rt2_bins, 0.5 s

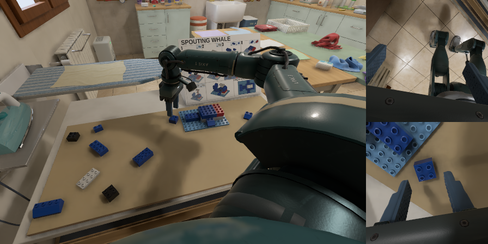R 485 -399 899, 1 0 -100, -40 92 0, 47. L 301 282 1125, 0 0 -100, 0 -100 0, 110. Base. Head -45 43. Camera 88 -59 1309, 52 -52 -68, -71 -71 0

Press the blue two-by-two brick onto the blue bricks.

0 130 126 111 127 127 135 152 128 128 128 128 128 128 0 128 128 128 128 128
